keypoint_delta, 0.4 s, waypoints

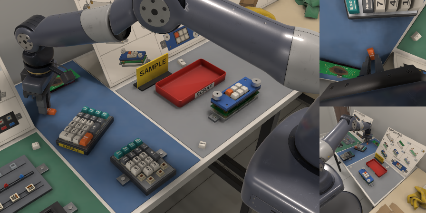R -306 654 744, -11 99 2, -15 0 -99, 14. Base. Camera 1477, 0 66 75, 100 0 0

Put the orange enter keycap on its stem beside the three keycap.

R528463482500500497498500507
